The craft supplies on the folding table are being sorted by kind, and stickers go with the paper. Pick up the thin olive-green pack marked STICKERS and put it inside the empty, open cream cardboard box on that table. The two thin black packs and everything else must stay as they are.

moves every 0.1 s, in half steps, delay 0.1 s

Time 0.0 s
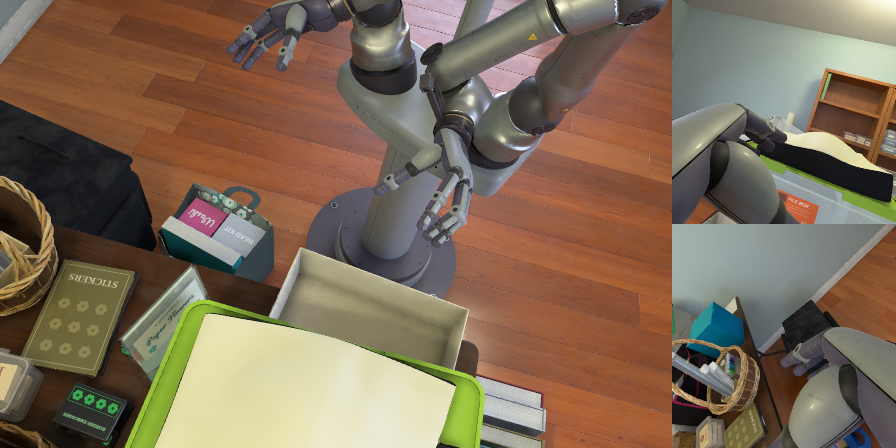C558 R485673434448533421434543562106t516488636i528615637m505616638r482616634 L544673364429538441459546579105t517512636i528385637m505384638r482384634

hold
R497502496502498501500t500506501i499494501m500494500r501494500 L502494501
R493506492505496503500t500511501i499489501m500488500r501488500 L505486503496500503500
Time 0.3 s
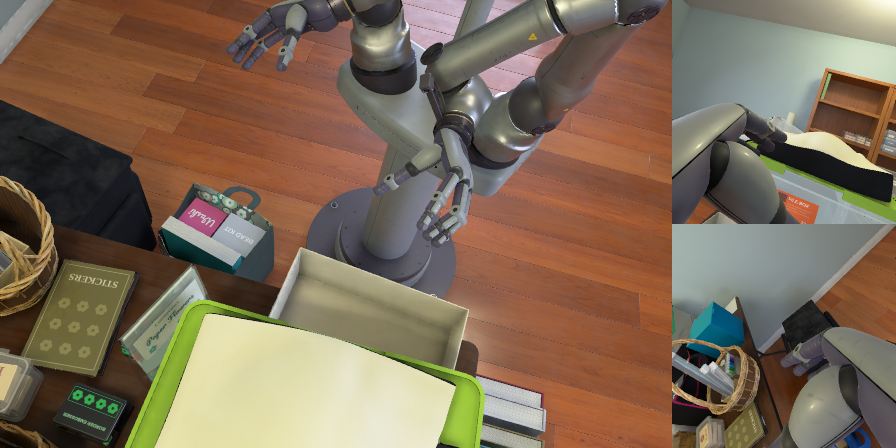C558 R485673434448534421434542562106t516489636i528614638m506615638r482615634 L544673364429538441459546579105t517512636i528385637m505384638r482384634

R489512483511492506500t500511501i499487500m500488500r501488500 L513472509492498502500
R480518473515486510500t500512500i499489500m500488500r501489500 L520456513488496505500
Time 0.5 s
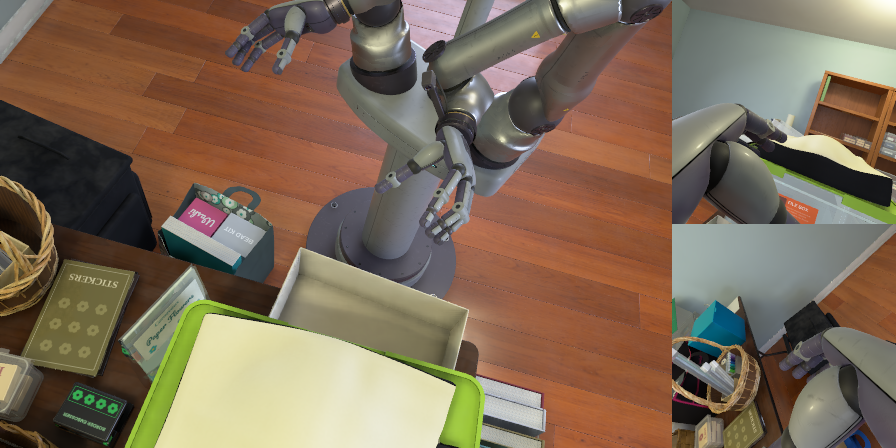C558 R484674432450535421431539561091t517498637i527605638m505606638r483606634 L545670365429535439458547577105t517512636i528385637m505384638r482384634

R474524465520482513500t500511500i499490500m500488500r501489500 L525448516487496507500
R470530459524480515500t500511500i499488500m500488500r501488500 L525448516487498507500
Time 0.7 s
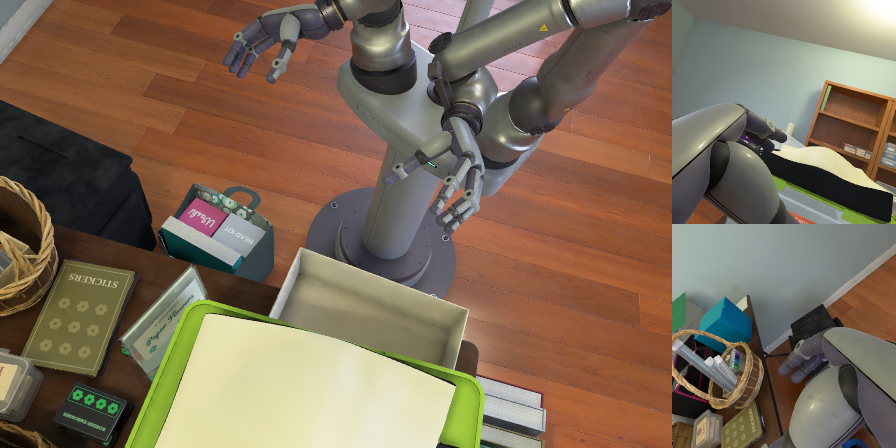C558 R481677428454539420425531559078t517504637i527599638m506599638r484600634 L548664366429530437455550574105t517512636i528385637m505384638r482384634

R468532455525478516500t500512500i499489500m500488500r501489500 L523456512490498506500
R466532454525478516500t500511500i499490500m500488500r501488500 L516472509494498503500
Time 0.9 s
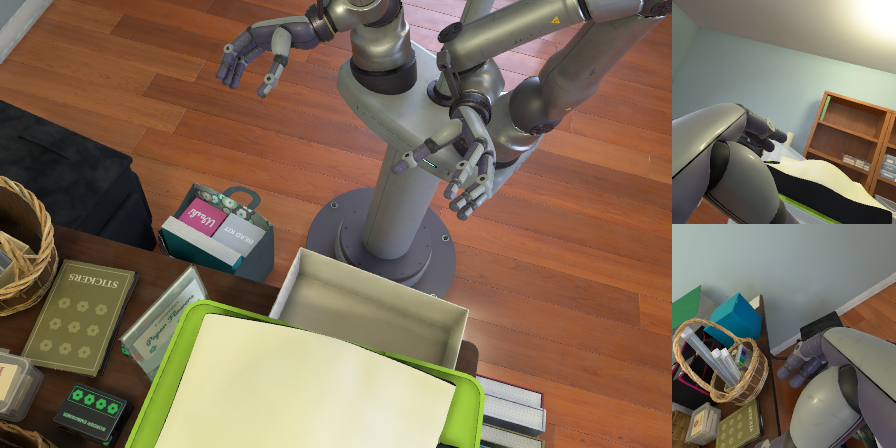C558 R478681423458544421419521555064t517510637i526591638m506592638r485592634 L551659368429526435454552572105t517512636i528385637m506384638r482384634

R464530453524478518500t500509500i500495500m500495500r500495500 L509486505496498503500
R464530453524476518500t500502500i500495500m500495500r500495500 L504494502
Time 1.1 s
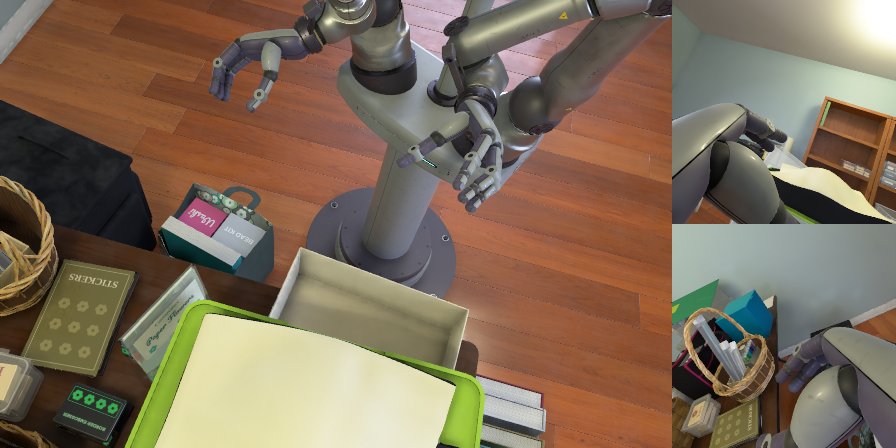C558 R474684418461549422413510549052t517517637i526586638m506585638r485586634 L552657368429525434453553571105t517512636i528385637m505384638r482384634

R464532453524476518500t500502500
R464532453522476519500i500497500
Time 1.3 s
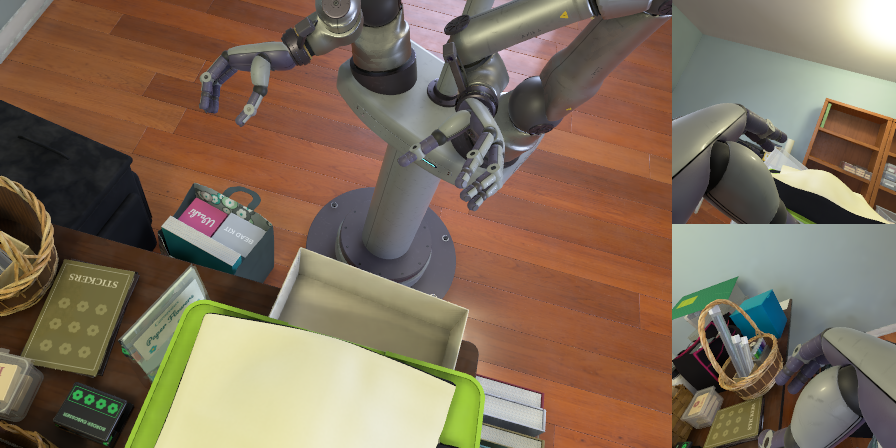C558 R470688413465554423409500541050t517518637i525584638m506584638r485585634 L552657369429525434452553570105t517512636i528385637m505384638r482384634

R462532452522476519500t500509499i500494499m500496499
R462532452523476520500t500501500i500498500m500499500
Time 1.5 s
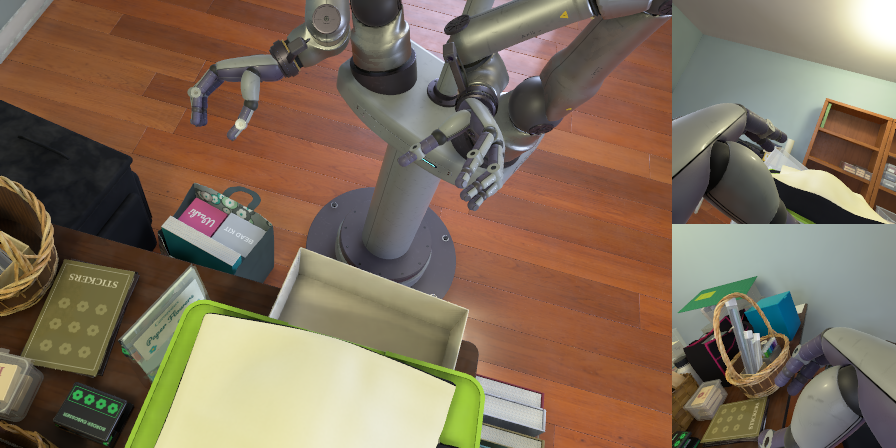C558 R466692408469558425406491532046t517520637i525582638m505583638r485584634 L552657369429525434452553570105t517512636i528385637m506384638r482384634

R462532452521474520500i500501500m500501500
R462532452521474520500t500497500
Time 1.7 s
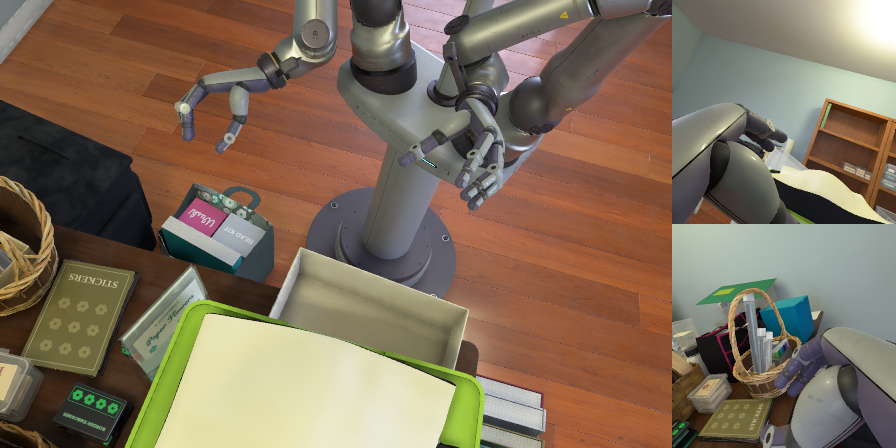C558 R462696403472562427404482522044t517521637i525581638m505582638r485584634 L552657369429525434452553570105t517512636i528385637m505384638r482384634

R462532452521476520500
R462532452519476519500
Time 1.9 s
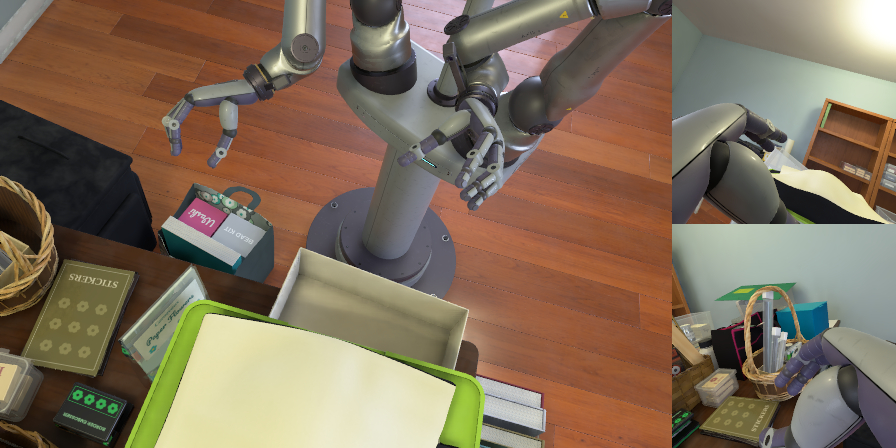C558 R458700398474566430404473511047t517520637i525583638m506583638r485584634 L552657368429525434452553570105t517512636i528385637m506384638r482384634

R462532452516474520500
R461534451518472521500
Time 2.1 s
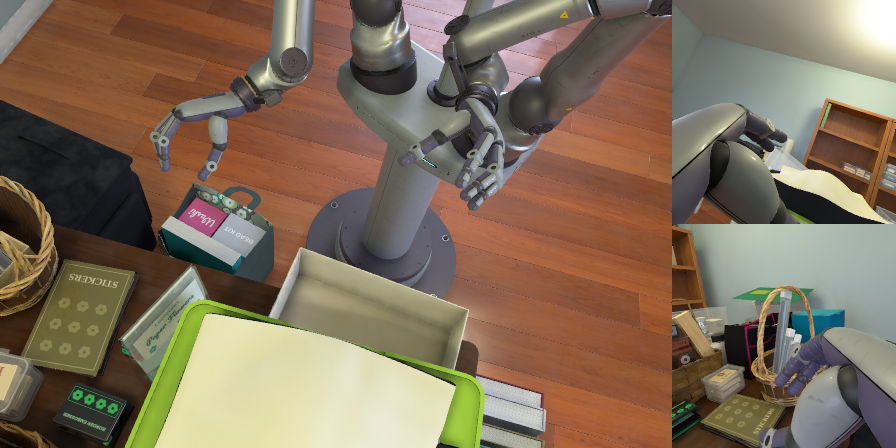C558 R454704392476569432406466499047t517520637i525583638m505584638r485584634 L552657369429525434452553570105t517512636i528385637m505384638r482384634

R461532451518474521500
R459532450515474522500
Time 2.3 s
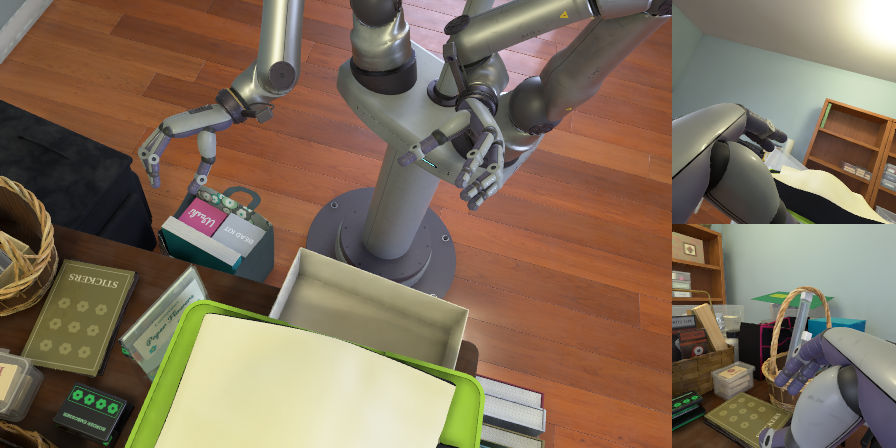C558 R450707387477572435410459487047t517520637i525583638m506584638r485584634 L552657369429525434452553570105t517512636i528385637m506384638r482384634

R459534450515472522500
R459534450515472522500
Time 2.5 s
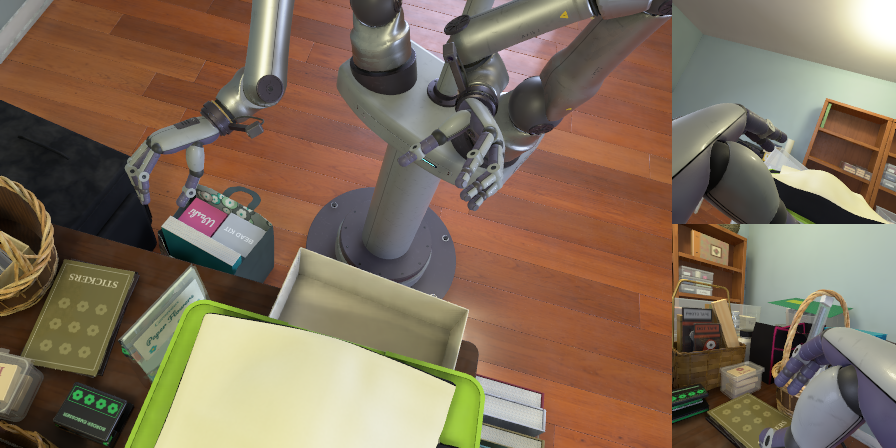C558 R445711382478574437415454475047t517520637i525583638m506584638r485584634 L552657369429525434452553570105t517512636i528385637m505384638r482384634

R459532450515472522500
R460534453515472522500
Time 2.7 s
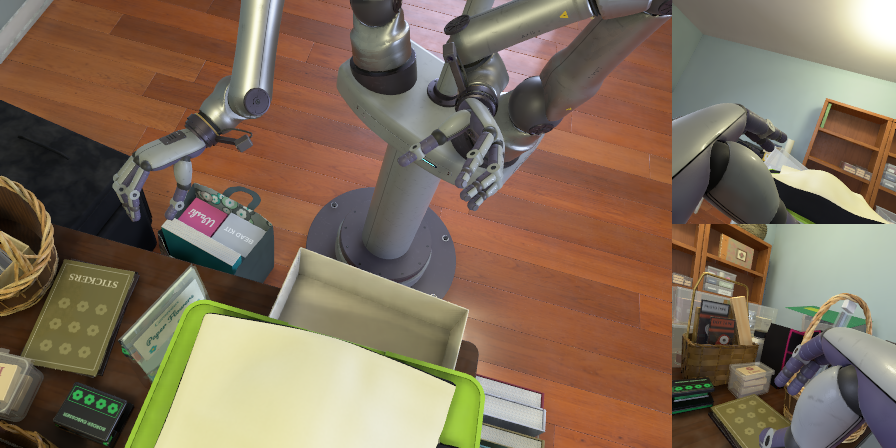C558 R441715377479576439422449463047t517520637i525583638m505584638r485584634 L552657368429525434452553570105t517512636i528385637m506384638r482384634

R458534452514472521500
R458534452513474523500
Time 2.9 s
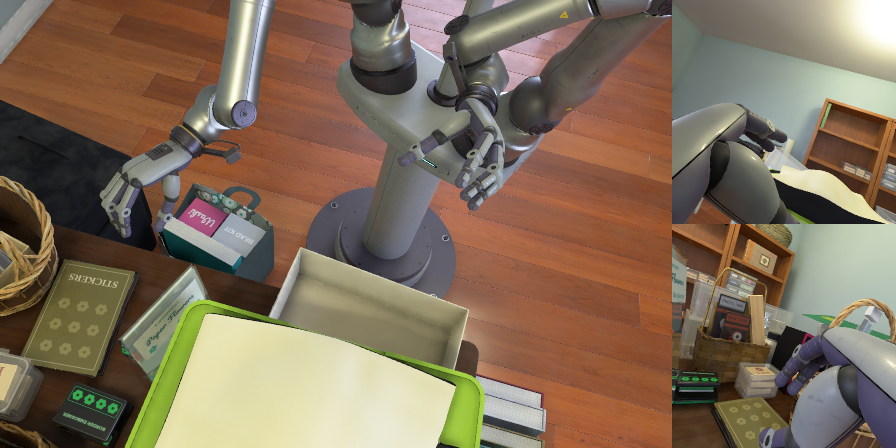C558 R436719372479578441431446452047t517520637i525583638m505584638r485584634 L552657369429525434452553570105t517512636i528385637m506384638r482384634

R455534453514474524500
R455532453514474524500
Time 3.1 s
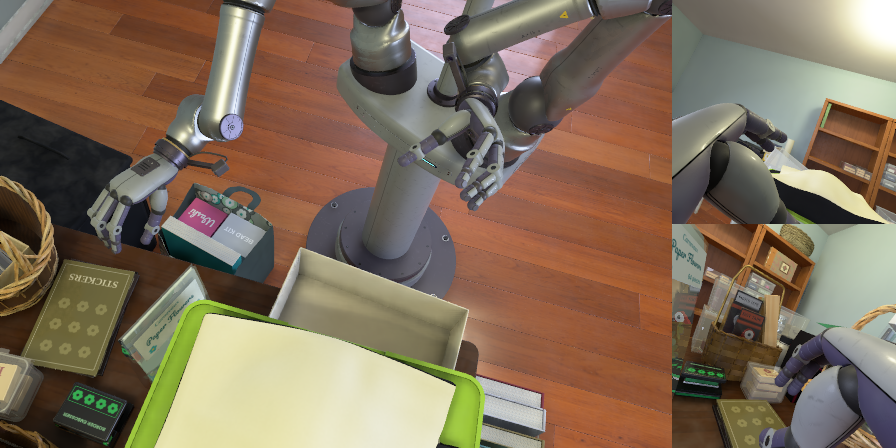C558 R431723367478580444441443442047t517520637i525583638m506584638r485584634 L552657369429525434452553570105t517512636i528385637m505384638r482384634

R454532454514474524500
R453534456514476524500
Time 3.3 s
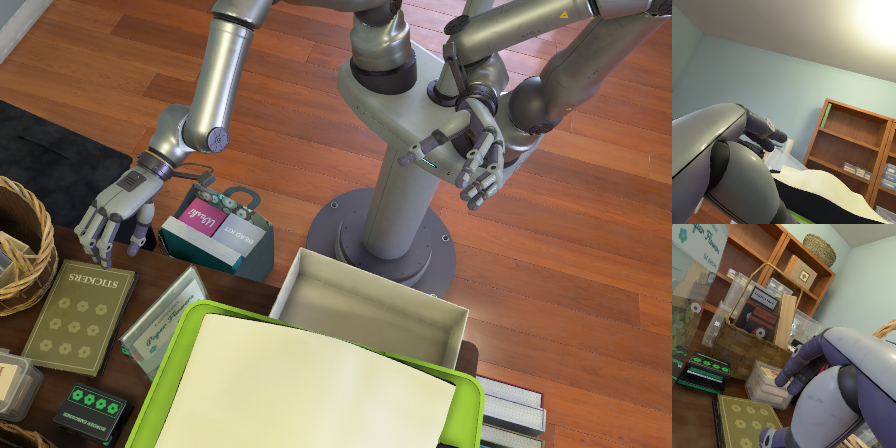C558 R426727362477581447452443433047t517520637i525583638m505584638r485584634 L552657369429525434452553570105t517512636i528385637m506384638r482384634

R453538461515480522500
R459540466512486520500
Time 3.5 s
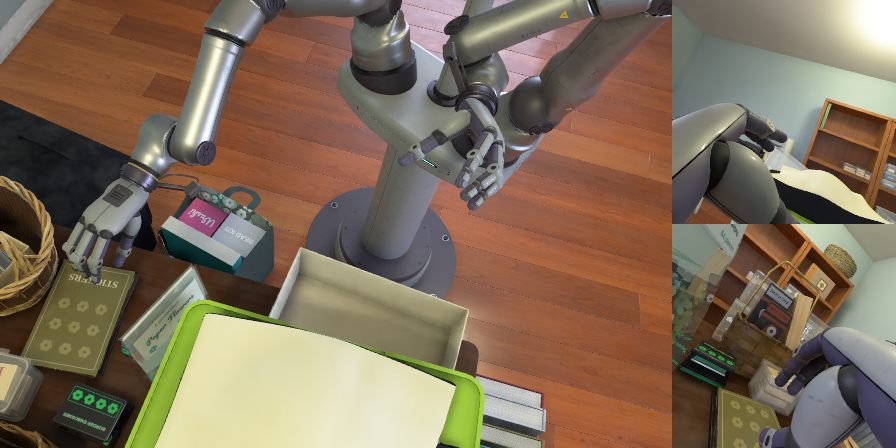C558 R421731358474583450463444426047t517520637i525583638m506584638r485584634 L552657369429525434452553570105t517512636i528385637m505384638r482384634

R467542473507490515500
R476544478504494509500
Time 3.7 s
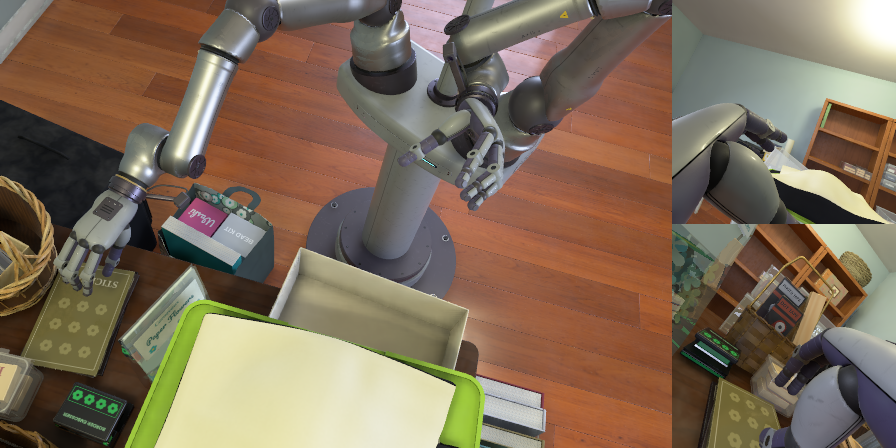C558 R417736355471583452469445423047t517520637i525583638m505584638r485584634 L552657368429525434452553570105t517512636i528385637m506384638r482384634

R485536485
R491524491
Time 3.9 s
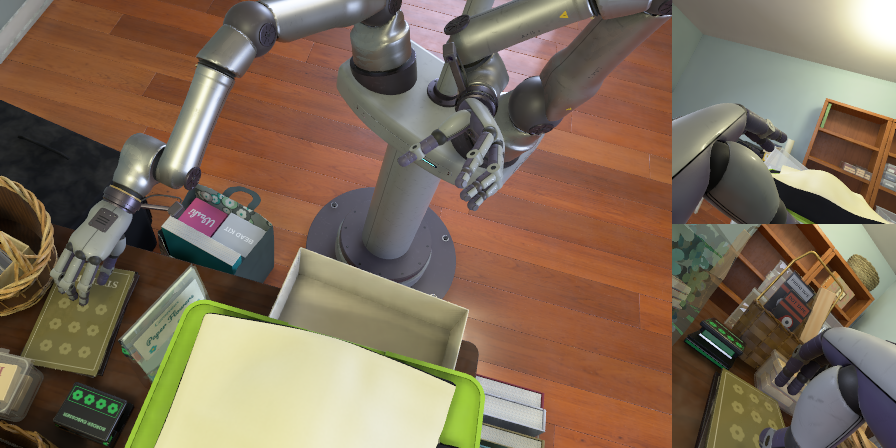C558 R416741353471583453471445422047t517520637i525583638m506584638r485584634 L552657368429525434452553570105t517512636i528385637m506384638r482384634

R496512495
hold
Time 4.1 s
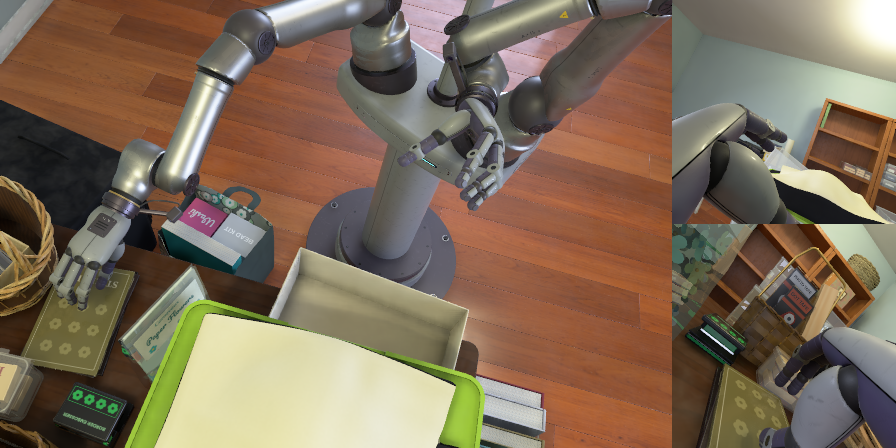C558 R415742353471583452471445422047t517520637i525583638m506584638r485584634 L552657368429525434452553570105t517512636i528385637m506384638r482384634

hold
hold
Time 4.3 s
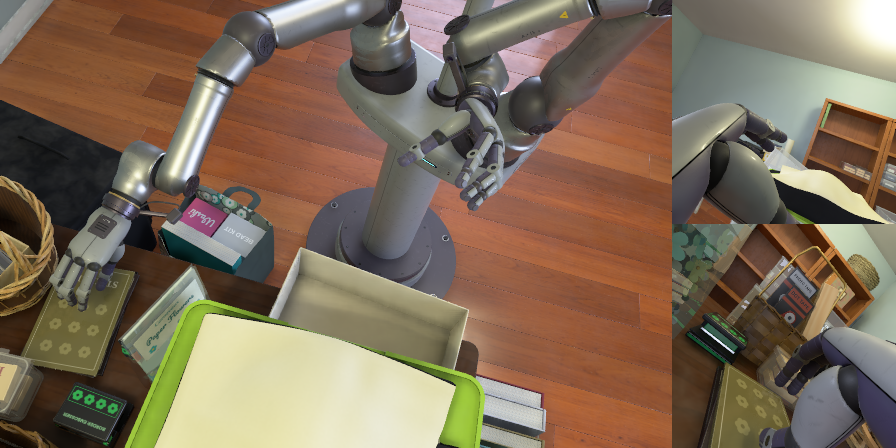C558 R415742353471583452471444422047t517520637i525583638m506584638r485584634 L552657368429524434452553570105t517512636i528385637m506384638r482384634

hold
R500502500
R500506500
R500512500
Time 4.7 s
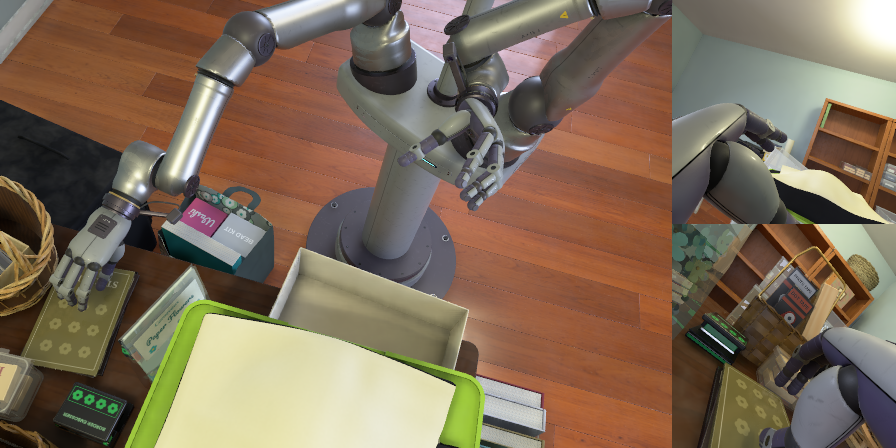C558 R415743353471583452471444422047t517520637i525583638m505584638r485584634 L552657368429524434452553570105t517512636i528385637m506384638r482384634

R498512499
R498512499
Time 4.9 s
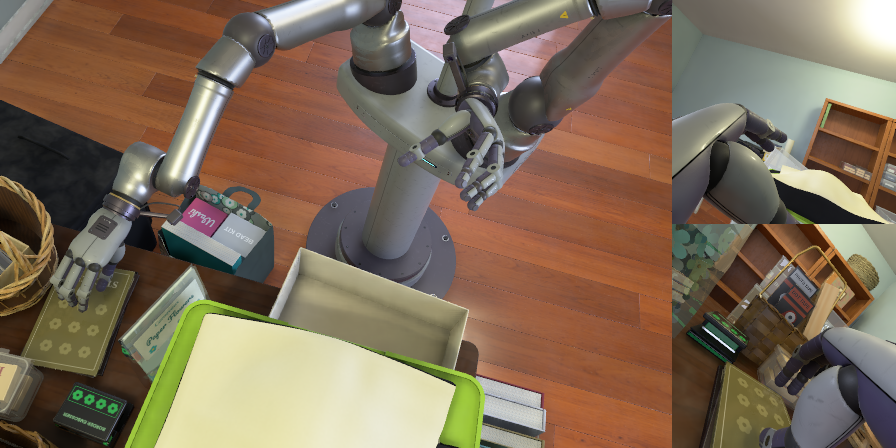C558 R415744353471583452471444422047t517520637i525583638m505584638r485584634 L552657368429524434452553570105t517512636i528385637m505384638r482384634

R500512500
R500512500
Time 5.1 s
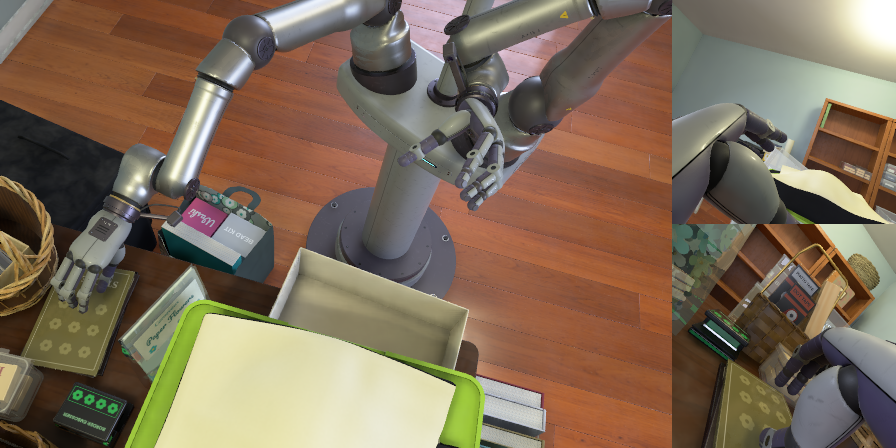C558 R415745353471583452471444422047t517520637i525583638m506584638r485584634 L552657368429524434452553570105t517512636i528385637m506384638r482384634

R500510500
R500510500
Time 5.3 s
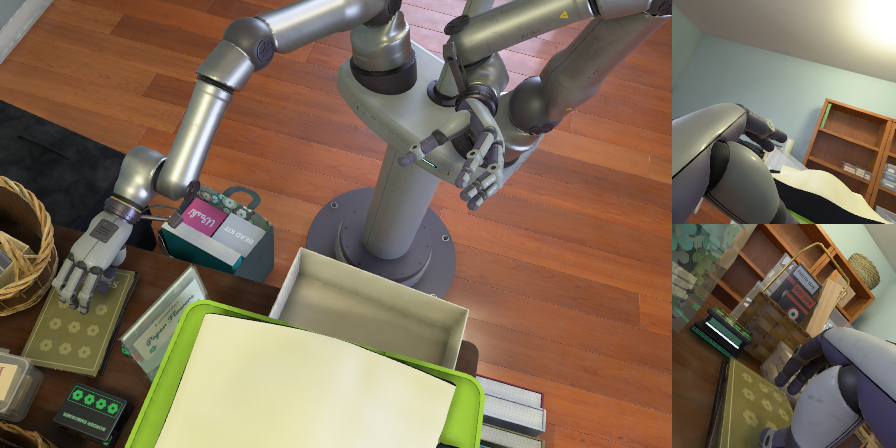C558 R415746353471583452471444422047t517520637i525583638m505584638r485584634 L552657368429524434452553570105t517512636i528385637m506384638r482384634

R500512500
R500500500
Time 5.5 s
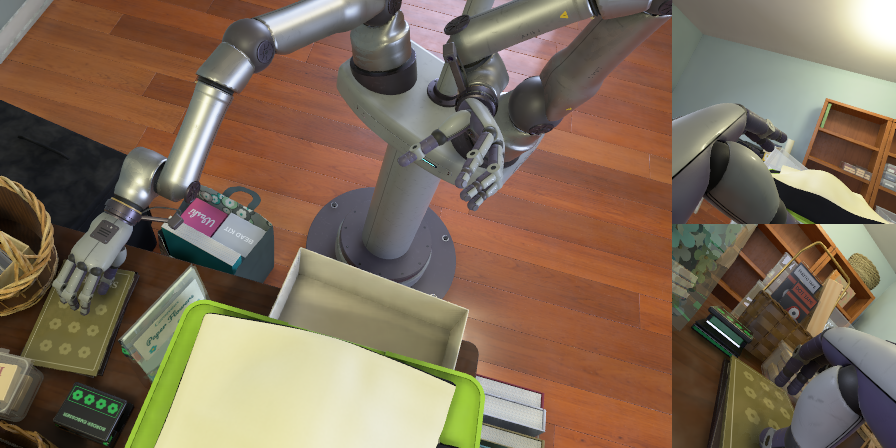C558 R415747353470583452471444422046t517521636i525583638m506584638r485584634 L552657369429524434452553570105t517512636i528385637m506384638r482384634

hold
hold
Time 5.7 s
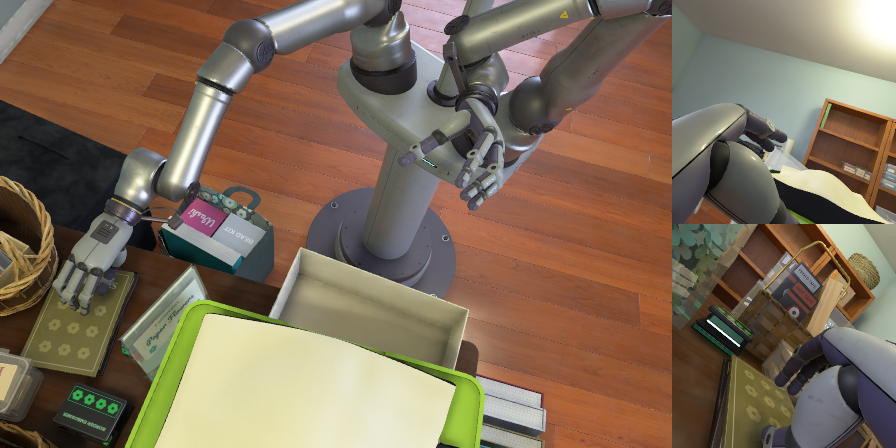C558 R415747353471583452470444422046t517521636i525583638m505584638r485584634 L552657368429524434452553570105t517512636i528385637m506384638r482384634

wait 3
R500502500
R501504503t500499501
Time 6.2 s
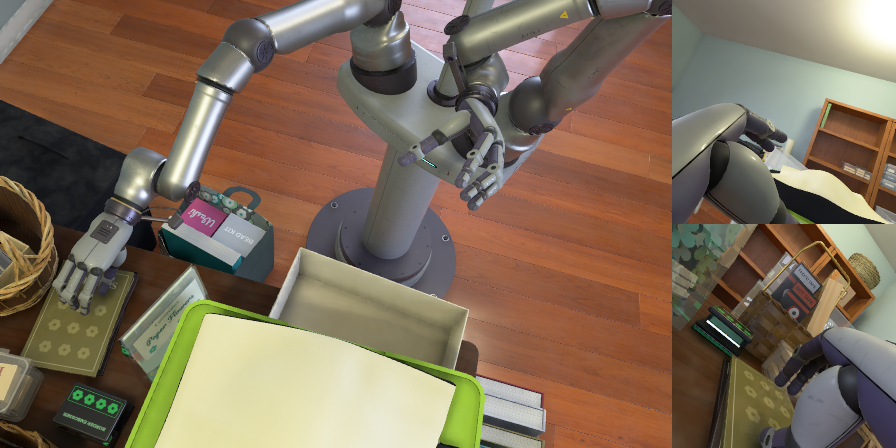C558 R415747353471583452471444422046t517520637i525583638m505584638r485584634 L552657368429524434452553570105t517512636i528385637m505384638r482384634

R507504517
R514504533500498500500t500498501
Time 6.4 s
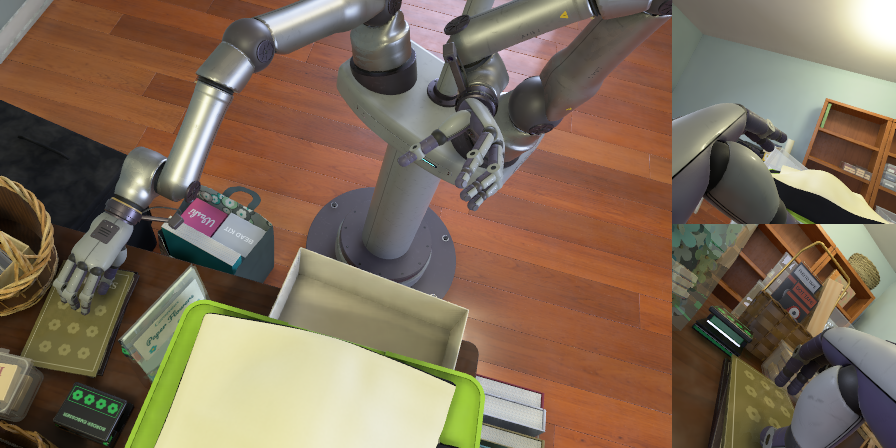C558 R416747354470583452471444422044t517522637i525583638m505584638r485584634 L552657368429524434452553570105t517512636i528385637m505384638r482384634

R519504545501498498500t500496500
R521504553t500495500
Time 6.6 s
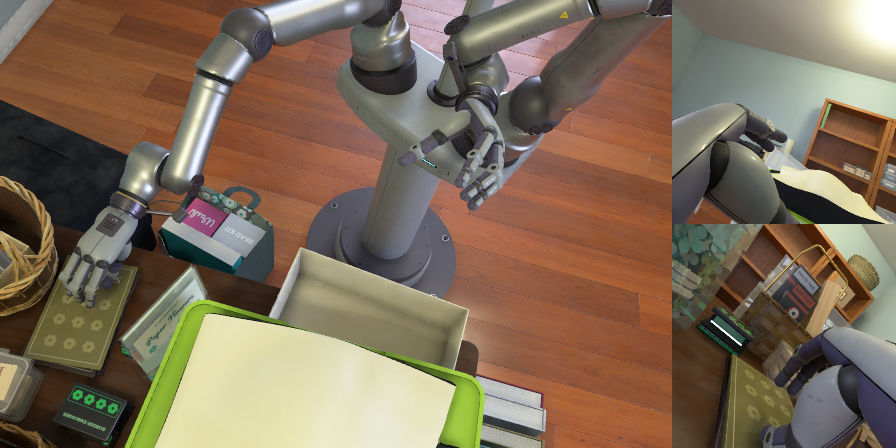C558 R418747359471583452471444422044t517523637i525583638m506584638r485584634 L552657368429524434452553571105t517512636i528385637m505384638r482384634

R524506556501498498500t500494500
R524508556501498498500t500494500
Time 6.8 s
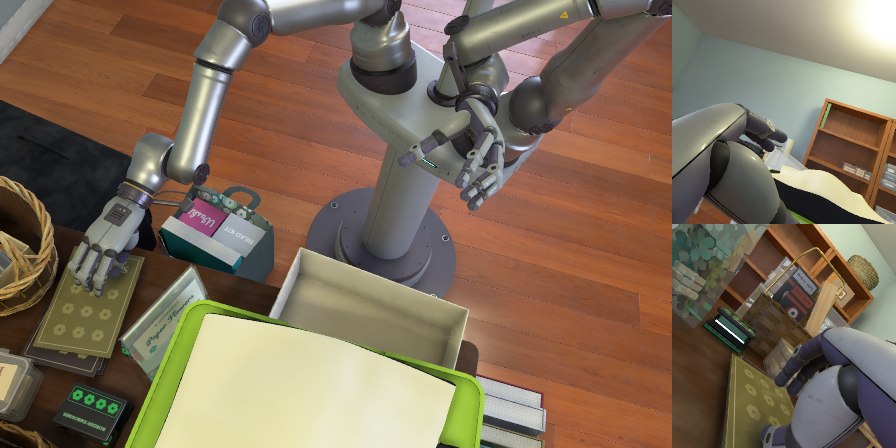C558 R420747365471583452471444422044t517523637i525583638m506584638r485584634 L552657368429524434452553571105t517512636i528385637m505384638r482384634

R525512555502498496500t500493500
R523514554
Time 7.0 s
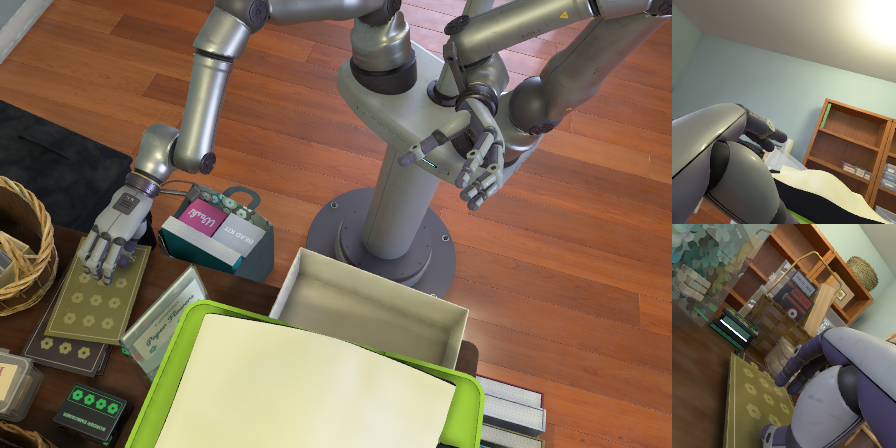C558 R423748371472583452471445422046t516521636i525583638m506584638r485584634 L552657368429524434452553571105t517512636i528385637m506384638r482384634

R517512544t500493501
R513510530499498497500
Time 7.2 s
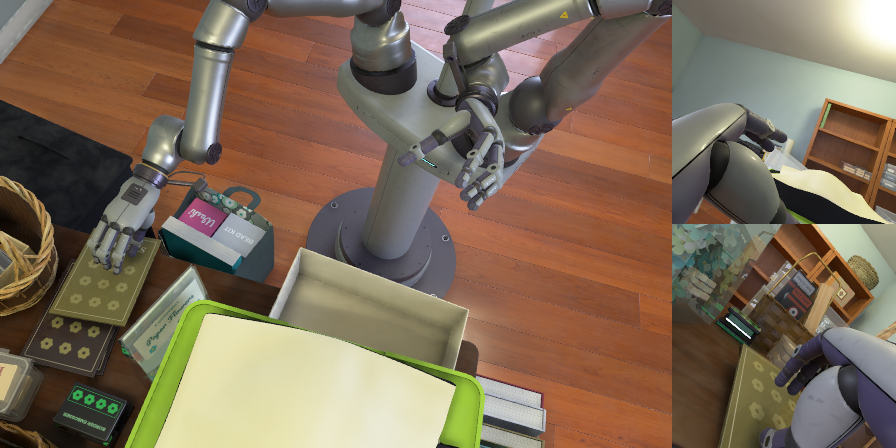C558 R425749376472583452471445422048t516519636i525583638m506584638r485584634 L552657369429524434452553571105t517512636i528385637m505384638r482384634

R509500521496498500500
R505490521492498502500
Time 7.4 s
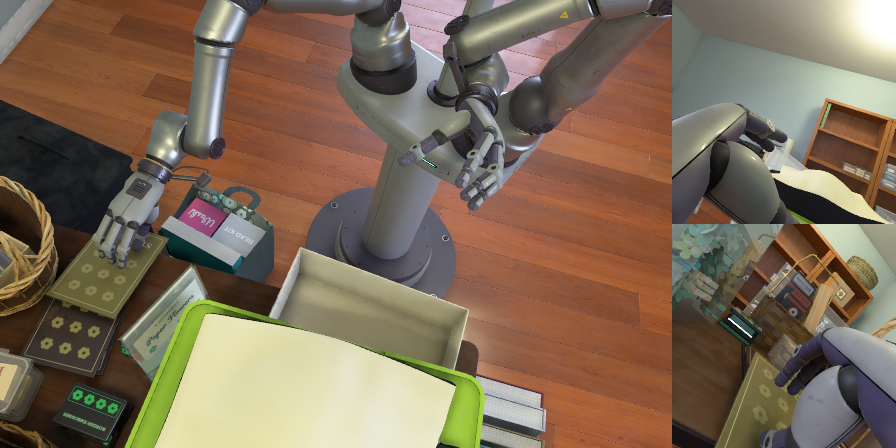C558 R426749378473583451472444422050t516517637i525583638m505584638r485584634 L552657369429524434452553571105t517512636i528385637m505384638r482384634

R498486538485496507500t500498500
R492488560476494510500t500503500
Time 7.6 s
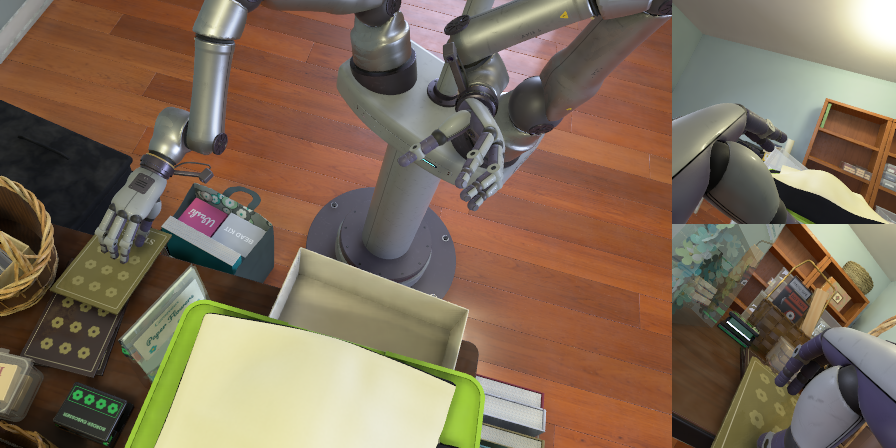C558 R426747382471579446474439425052t516515637i525583638m506584638r485584634 L552657368429524434452553571105t517512636i528385637m506384638r482384634

R491494575471492511500t500504500
R492500582468492512500t500504500
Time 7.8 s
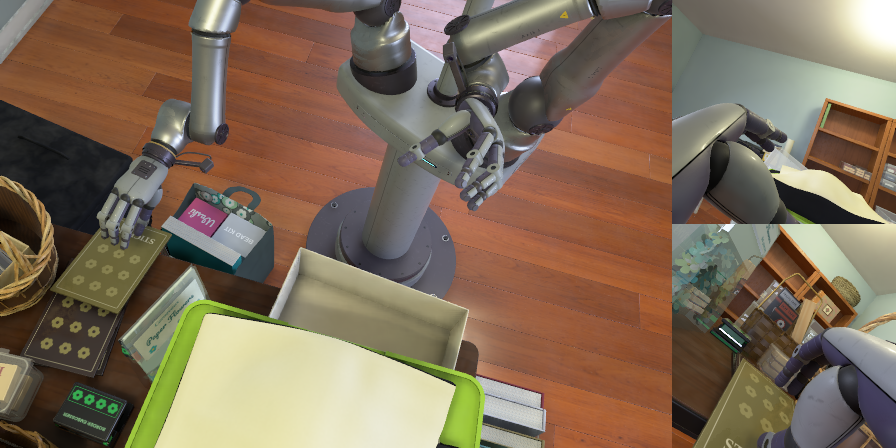C558 R425746389469572437479431431050t516517637i525583638m506584638r485584634 L552657368429524434453553571105t517512636i528385637m505384638r482384634

R493512571469492511500
R494526556472492510500
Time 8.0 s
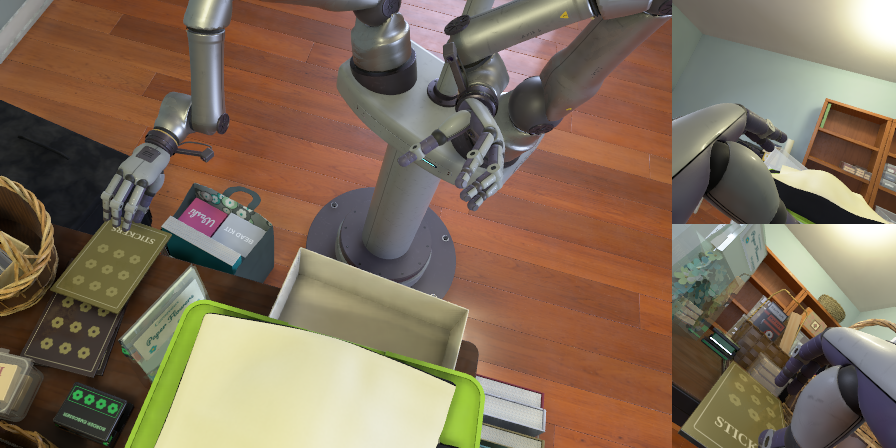C558 R424746397468563429484423439048t516519637i525583638m505584638r485584634 L552657369429524434453553571105t517512636i528385637m505384638r482384634

R499544536475494509500
R501556519476494510500
